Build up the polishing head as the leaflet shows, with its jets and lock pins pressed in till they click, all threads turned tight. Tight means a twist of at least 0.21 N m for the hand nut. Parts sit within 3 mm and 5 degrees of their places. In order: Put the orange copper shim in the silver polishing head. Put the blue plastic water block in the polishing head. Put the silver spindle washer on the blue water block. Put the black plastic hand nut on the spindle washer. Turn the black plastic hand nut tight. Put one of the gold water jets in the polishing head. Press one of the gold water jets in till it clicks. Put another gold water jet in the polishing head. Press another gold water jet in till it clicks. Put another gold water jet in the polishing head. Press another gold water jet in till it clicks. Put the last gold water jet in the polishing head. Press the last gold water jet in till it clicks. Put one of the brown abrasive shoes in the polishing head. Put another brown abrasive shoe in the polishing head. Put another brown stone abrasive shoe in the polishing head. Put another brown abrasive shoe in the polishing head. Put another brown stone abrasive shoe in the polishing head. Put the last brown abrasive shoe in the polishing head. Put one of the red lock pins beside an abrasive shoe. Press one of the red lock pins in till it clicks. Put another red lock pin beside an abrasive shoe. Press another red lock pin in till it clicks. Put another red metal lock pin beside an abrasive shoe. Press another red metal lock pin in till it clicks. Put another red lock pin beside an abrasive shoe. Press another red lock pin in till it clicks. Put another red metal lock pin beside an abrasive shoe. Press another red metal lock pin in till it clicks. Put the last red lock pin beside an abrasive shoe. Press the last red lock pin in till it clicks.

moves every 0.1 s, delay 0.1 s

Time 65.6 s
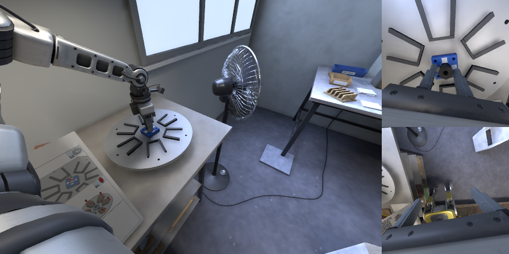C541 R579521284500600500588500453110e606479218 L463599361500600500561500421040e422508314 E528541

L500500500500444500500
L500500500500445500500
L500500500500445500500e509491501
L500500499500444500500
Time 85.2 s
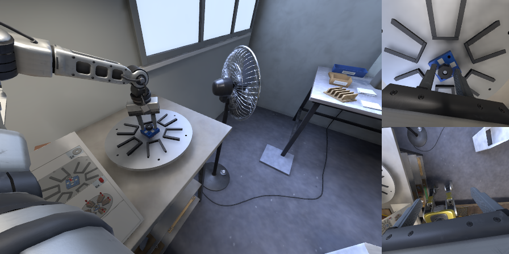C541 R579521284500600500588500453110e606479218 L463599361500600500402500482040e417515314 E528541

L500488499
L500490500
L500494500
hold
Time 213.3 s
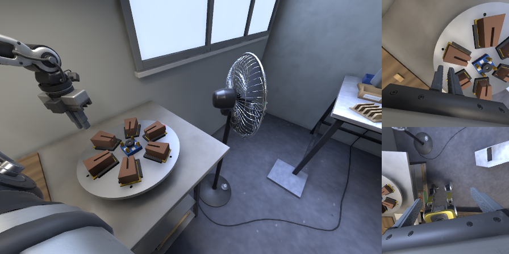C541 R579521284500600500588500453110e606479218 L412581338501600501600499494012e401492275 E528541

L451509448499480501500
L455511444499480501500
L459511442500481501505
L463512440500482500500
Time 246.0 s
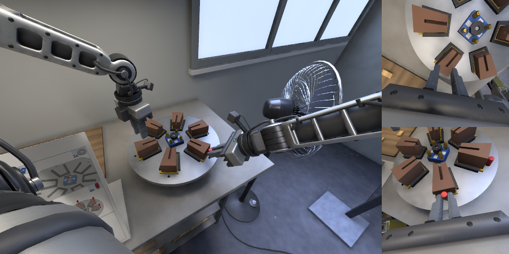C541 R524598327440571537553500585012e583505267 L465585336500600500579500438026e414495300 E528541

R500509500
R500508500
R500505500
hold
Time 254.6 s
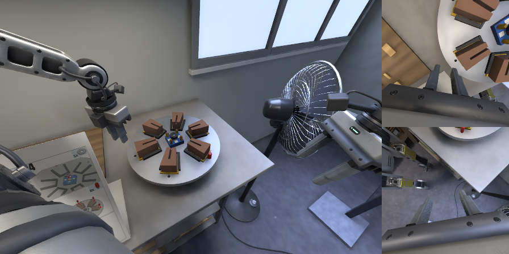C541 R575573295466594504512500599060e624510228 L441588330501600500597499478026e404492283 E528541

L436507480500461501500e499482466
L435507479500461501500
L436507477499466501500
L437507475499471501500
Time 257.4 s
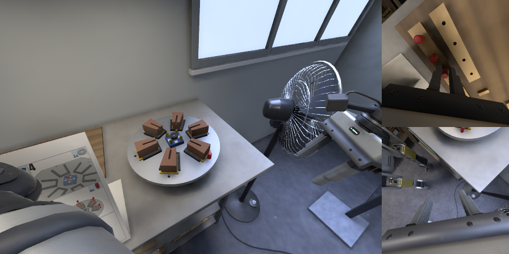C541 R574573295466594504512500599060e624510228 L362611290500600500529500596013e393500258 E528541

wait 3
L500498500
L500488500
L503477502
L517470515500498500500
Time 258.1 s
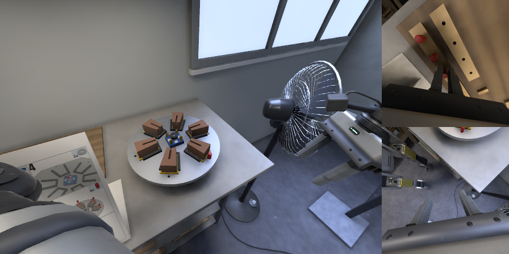C541 R575573295466594504512500599060e624510228 L362609290500600500530500596012e394498257 E528541

L532469531500495499500
L543476542500492499500e517478520
L548484546500491500500e517483527
L551489545500491500500
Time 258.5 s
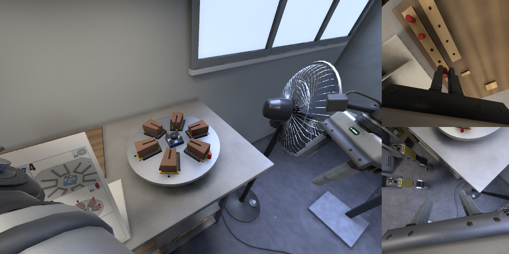C541 R574573295466594504512500599060e624510228 L376596305500600500521500598012e403486265 E528541

L554490543500491499500
L558490538501491499500
L561490531501490500500
L564490523501490500500e524488519
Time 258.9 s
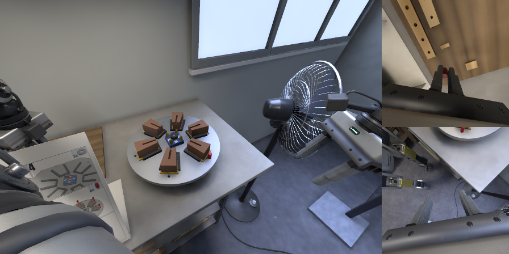C541 R574573295466594504512500599060e624510228 L397591321500600499509501600012e410482276 E528541

L567490517500491499500e514493510
L568489510500491499500e508496505
L568490505501491499500e505499506
L565492502501491499500e502504509
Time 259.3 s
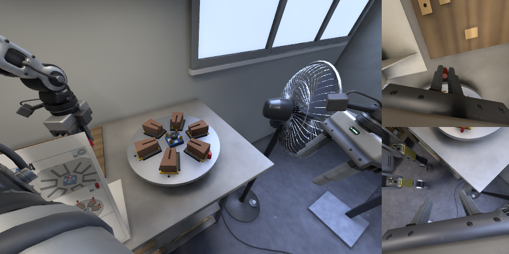C541 R574573295466594504512500599060e624510228 L426587328499600499495501600012e418477283 E528541

L559496502500491499500e499509515
L545504502500493499500e496514519
L529512501e499513520
L514518501e504510518
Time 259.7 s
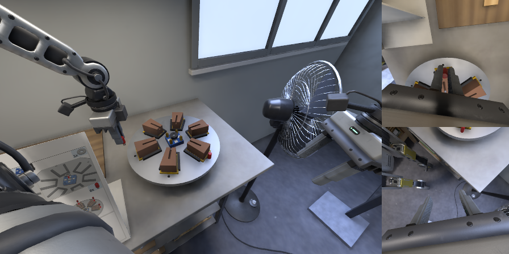C541 R574573295466594504512500599060e623510228 L453587329500600499483501599012e420482291 E528541

L504521501e506508517
L500521501e506507515
L500519501e506507514
L500512500e504505509
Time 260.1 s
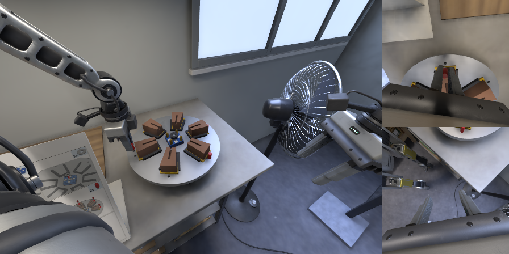C541 R574573295466594504512500599060e624510228 L455595329500600499483501598012e422484297 E528541

L500505500e502501503
Le501500500
hold
hold
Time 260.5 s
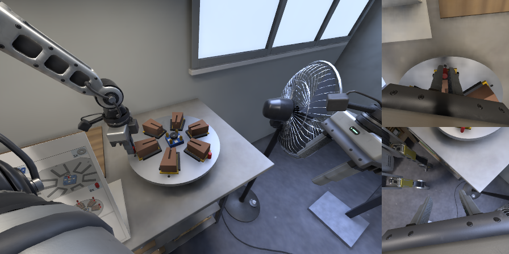C541 R574573295466594504512500599060e624510228 L455598329500600500483500599012e423486299 E528541

L500503500
L500506500
L500508500
L500509500
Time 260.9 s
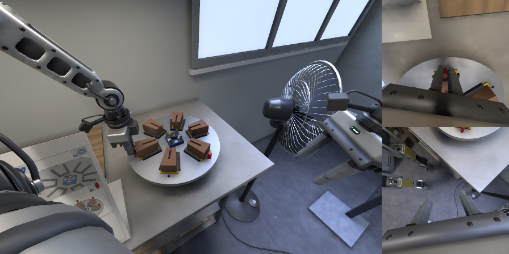C541 R574573295466594504512500599060e624510228 L455600329500600500483501598012e424486301 E528541

hold
L500502500
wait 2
L500504500
L500506500
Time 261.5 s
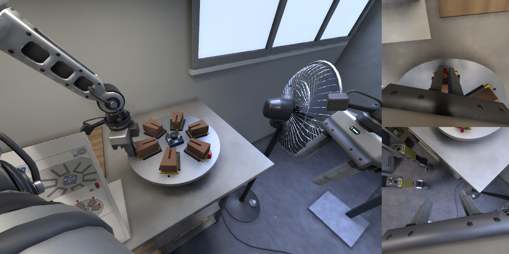C541 R574573295466594504512500599060e624510228 L455602329500600500483500599012e425487302 E528541

L500504500500499500500
L500503500500499500510
L500503500500500500509
hold
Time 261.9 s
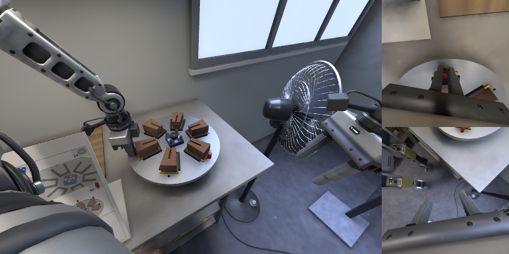C541 R574573295466594504512500599060e624510229 L455602329500600500482500598014e425487302 E528541

hold
L500501501
L500492501
L500483500
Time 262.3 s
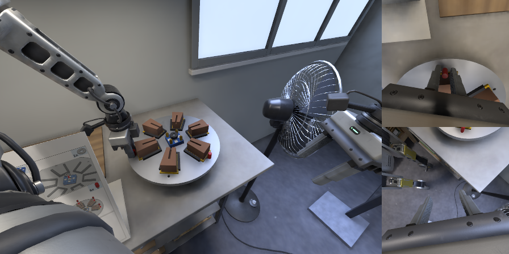C541 R574573295466594504512500599060e624510228 L455600329500600501482499598021e425486301 E528541

L500486499
L500494500
hold
hold
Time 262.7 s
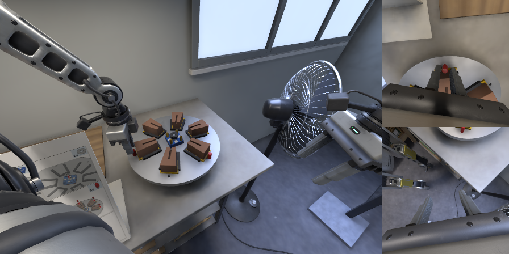C541 R574573295466594504512500599060e624510228 L455597329500600500482500598021e423485298 E528541

L500500500500500500479
hold
hold
hold
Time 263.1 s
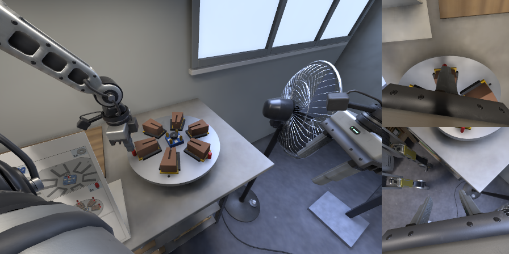C541 R574573295466594504512500599060e624510228 L455597329500600500482500598000e423485298 E528541

L500501499
L500507499
L500513500
L500515501
L500517500
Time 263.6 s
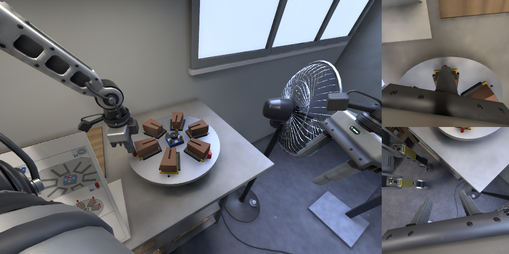C541 R574573295466594504512500599060e623510229 L455599329500600500482500598000e424485300 E528541

L500515500
hold
hold
hold
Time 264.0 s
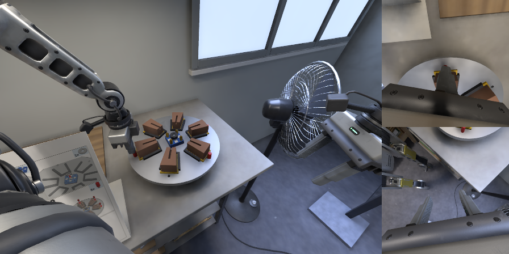C541 R574573295466594505512499599060e623510229 L455600330500600501483499598000e425486302 E528541

L500503501
L496492503499501500500
L477481511500508500500
L456477517500516500510
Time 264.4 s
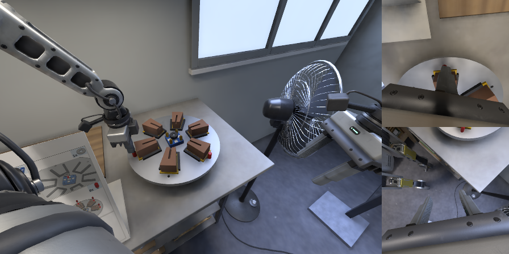C541 R574573295466594504512500599060e623510228 L453597330499600500485500599000e420485296 E528541

L443487522500523499507
L437498526500527500509
L435502527500527501500
L435502525500527501500
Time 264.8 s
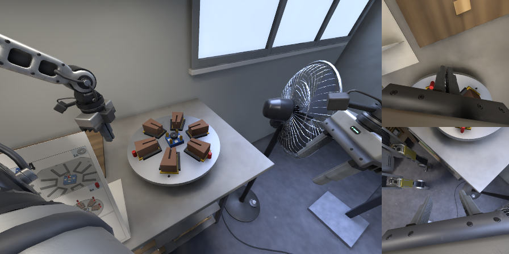C541 R574572295466594504512500599060e624510228 L428592340500600500520500598008e404495287 E528541

L434503520500529500503
L432503513500530500506
L431503501501530501500
L433503487501529501504
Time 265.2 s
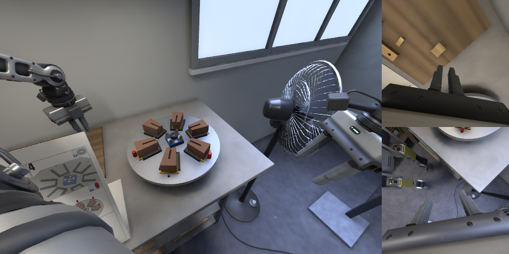C541 R574573295466594504512500599060e624510228 L403594347501600500554500584014e398503285 E528541

L439503471500522501500
L447503458500513501500
L457503448501509501500
L465503441500507501505
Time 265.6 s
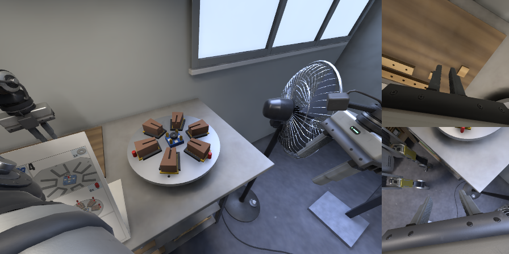C541 R574573295466594504512500599060e624510228 L376595336501600500578500562018e394503276 E528541

L470503437500507501500
L472503436500507500503
L473504436499507500500e498498459
L475507439499507500500
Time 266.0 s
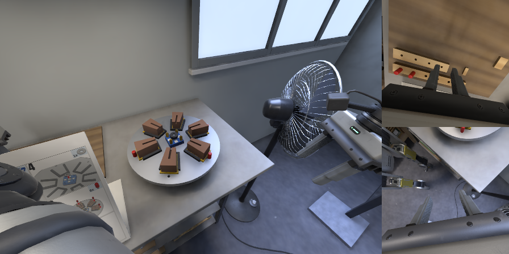C541 R574573295466594504512500599060e624510228 L362596309500600501585499553026e394498260 E528541

L481513452499505500500
L487517468
L493513484499501501500
L497505495
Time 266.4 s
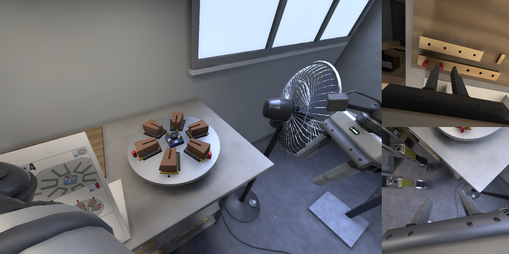C541 R574573295466594504512500599060e624510228 L354603287500600500588500547026e392502247 E528541

L500501500500500500500
hold
hold
L500508501
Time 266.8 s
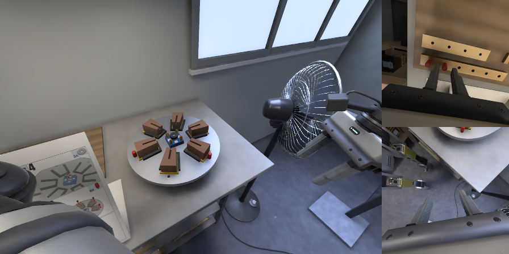C541 R574573295466594504512500599060e624510228 L353603286500600500588500547026e392502247 E528541

L499515501
L499518500
L499515500
L500509500
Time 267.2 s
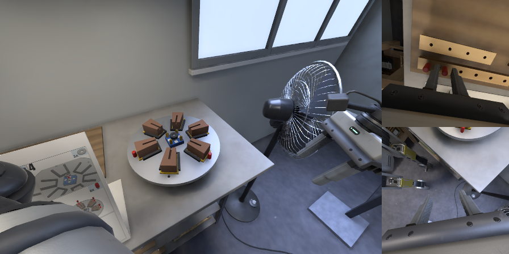C541 R574573295466594504512500599060e624510228 L353609286500600500588500547026e391505249 E528541

hold
hold
hold
L500500500500500500474
hold
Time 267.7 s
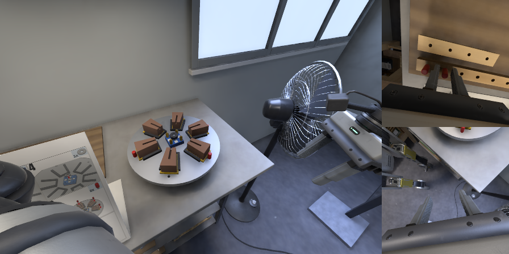C541 R574573295466594504512500599060e624510228 L353611286500600500588500547026e390506250 E528541

hold
hold
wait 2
L500494500
L500483500
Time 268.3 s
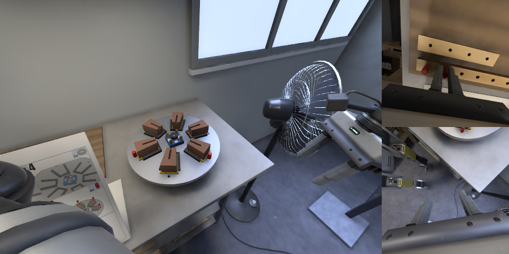C541 R574573295466594504512500599060e624510228 L353610287500600500588500547012e391506250 E528541

L509474507500499500500
L526471520500497500500
L540476532500495500500e513474512
L548486539500493500500e511480520
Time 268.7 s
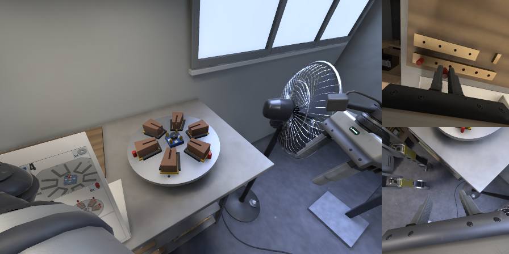C541 R574573295466594504512500599060e624510228 L360600292499600500587500550012e394498250 E528541

L552494541500492499500
L553497542500492499500
L553497542500492499500
L553498542500492500500
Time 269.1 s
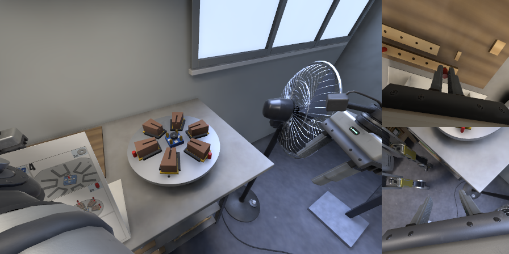C541 R574573295466594504512500599060e624510228 L383596311500600500581501559012e399490261 E528541

L553497542501492500500
L553497542501492499500
L553497543501492499500
L553497543500492500500
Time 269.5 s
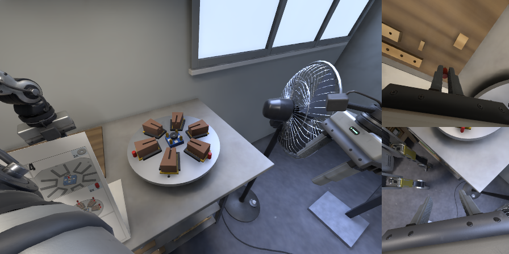C541 R574573295466594504512500599060e624510228 L406595329500600500573500568012e405488277 E528541

L553497543500492500500
L553497543501492499500
L552496543501492499500
L552495543501492499500
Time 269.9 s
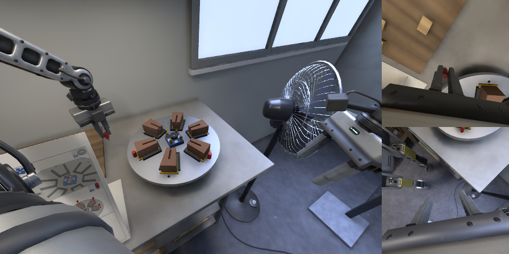C541 R574573295466594504512500599060e624510228 L432594350500600499563501577012e415492298 E528541

L551497542501491500500
L548499539501491500500
L539505532501494499500
L527511522501497499500
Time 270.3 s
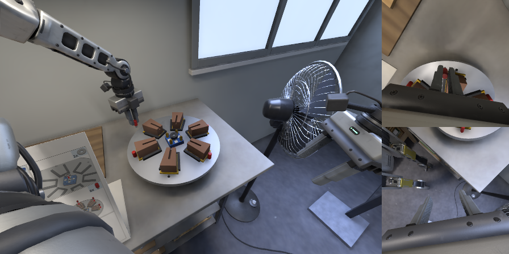C541 R574573295466594504512500599060e623510228 L452595366500600499554501584012e429497313 E528541

L515511513
L506506507
hold
hold
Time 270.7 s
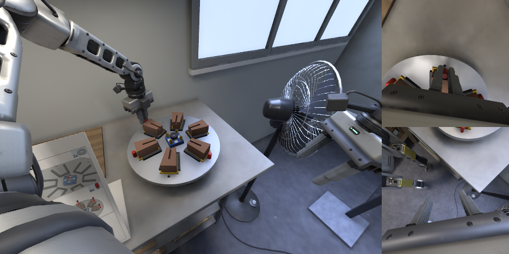C541 R574573295466594504512500599060e624510228 L456598369500600500553500585012e433499316 E528541

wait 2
L499503499
L499507499
L499509500
L500509500
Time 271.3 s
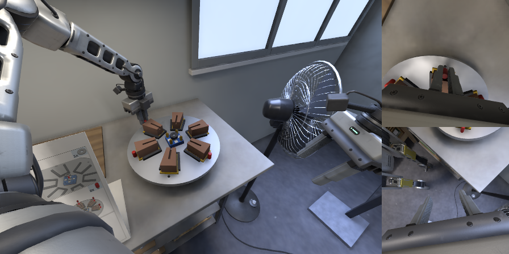C541 R574573295466594504512500599060e624510228 L456600369500600500553500585012e433500317 E528541

L500506500
hold
hold
L500506500
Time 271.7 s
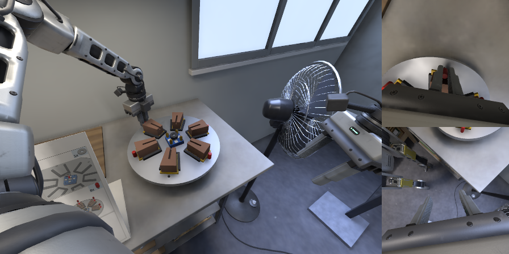C541 R574573295466594504512500599060e624510229 L456601369500600500553500585012e434501318 E528541

L500508500
L500506500
L500503500500500500510
L500502500500500500509
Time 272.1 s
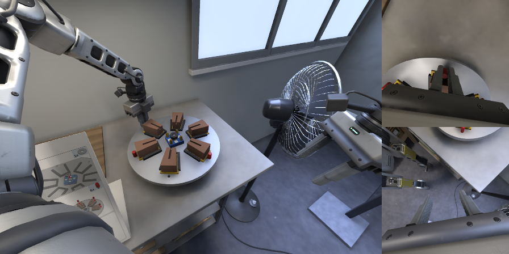C541 R574573295466594504512500599060e624510229 L456602369500600500553500585017e434502318 E528541

L500499500
L500489499
L500482499
L500486500
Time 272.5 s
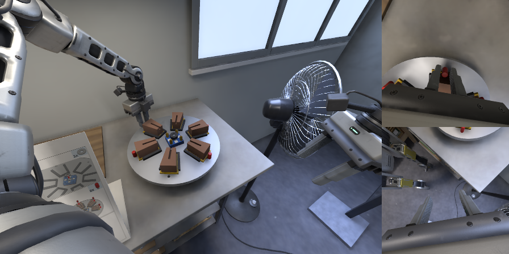C541 R574573295466594504512500599060e624510228 L456600369500600500553500585021e434501317 E528541

L500494500
hold
hold
L500500500500500500479
hold
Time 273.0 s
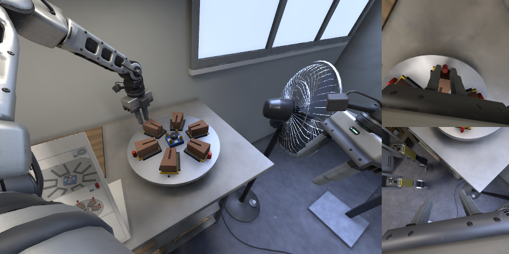C541 R574573295466594504512500599060e624510228 L456597369500600500553500585021e433499316 E528541

hold
hold
L500501500
L500507500
L500513500
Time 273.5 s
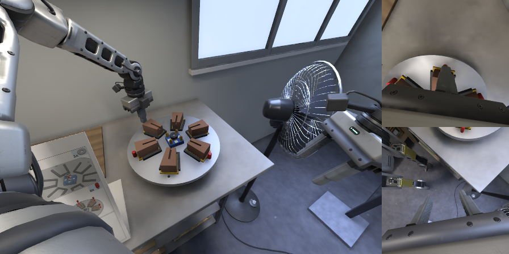C541 R574573295466594504512500599060e624510228 L456597369500600500553500585000e433499316 E528541

L500515501
L500520500
L499519500
hold
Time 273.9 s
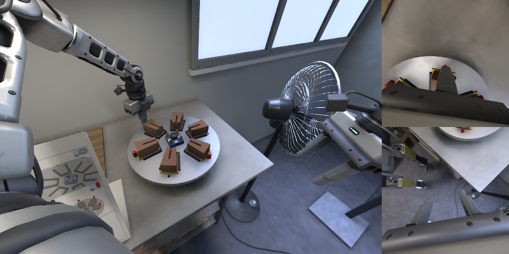C541 R574573296466594505512499599060e623510229 L456600370500600501553499585000e434501318 E528541

hold
hold
L499504500
L496493499
L476482496500502500500
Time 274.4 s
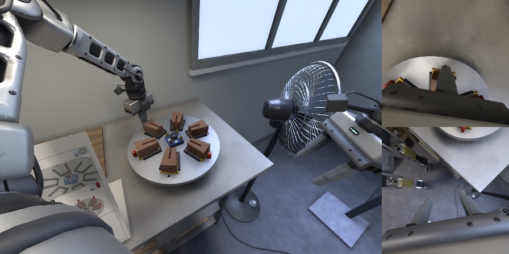C541 R574573295466594504512500599060e624510229 L456600369500600500553500585000e434500317 E528541

L454476492501504500510
L439486489500506500507
L434497489500507500506
L433502488500507500500
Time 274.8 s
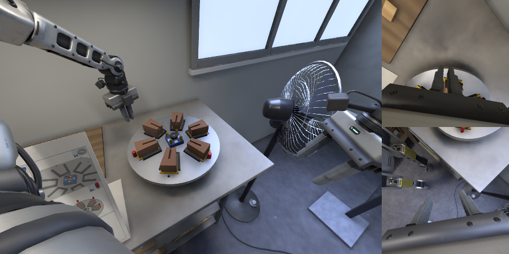C541 R574573295466594504512500599060e624510229 L439592366500600500558500582004e421498309 E528541

L433503487500506500503
L433503484499506500500
L433503481499507501503
L435503476500507501500
